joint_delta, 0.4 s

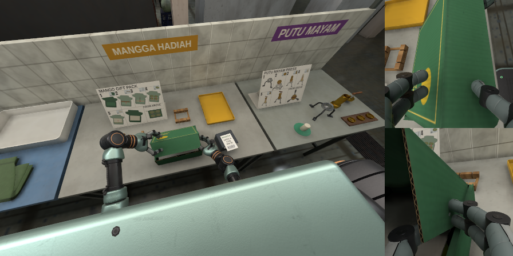R joints -20 -2 87 99 -24 -10, 472 -131 126, 87 40 -28, 37 -92 -17, 0, tips 0 -7 146, 12 7 146, -12 9 147. L joints -2 1 110 39 -92 3, 445 96 225, 20 -62 -76, -97 -1 -24, 56, tips 0 38 146, 12 -35 147, -12 -35 147. Torso joints 926. Base. Head -12 58. Camera 118 -15 854, 52 -11 -85, -21 -98 0

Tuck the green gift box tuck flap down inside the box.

R499503502500495506500t500529481i500483493m500478490 L526496425488542466499t500498500i500500500m500500500 B500500500
